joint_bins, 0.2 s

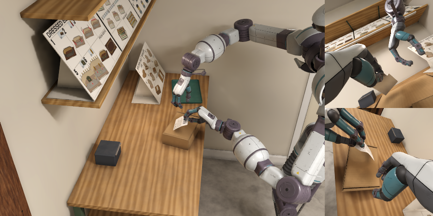R joints 87 54 -91 100 79 -57 5, 672 -229 999, -16 -16 -98, 72 66 -22, 40, tips 21 28 153, 30 88 155, 6 88 154. L joints 30 29 -58 111 -60 -41 88, 648 -71 1003, 82 -30 -48, -46 16 -88, 0, tips 21 -50 152, 30 -64 154, 6 -63 153. Torso joints 563. Base. Camera 699 1495 2149, 5 -82 -57, -100 -5 0

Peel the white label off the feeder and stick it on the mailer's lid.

128 128 128 128 128 128 128 88 128 128 128 128 128 128 128 128 128 128 114 122 122 124 122 122 0 128 128 128 128 128 128 128 128 128 128 128 128 128
